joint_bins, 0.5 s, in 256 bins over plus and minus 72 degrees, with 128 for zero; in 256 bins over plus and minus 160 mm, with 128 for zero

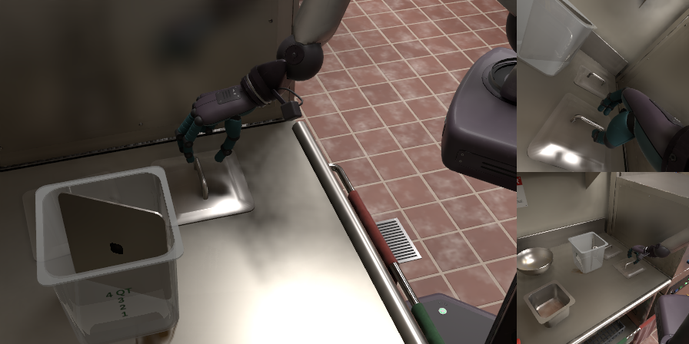R joints 15 57 44 116 5 -29 -49, 516 255 73, 21 18 -96, 73 62 28, 37, tips 15 21 125, 23 73 126, 6 73 125, -10 40 66, -21 39 60. Torso joints 810. Camera 37 931 784, 36 -65 -68, -87 -48 0

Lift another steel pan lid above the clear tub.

126 139 126 122 123 125 127 49 128 133 128 128 120 128 128 121 128 128 128 128 128 128 128 129
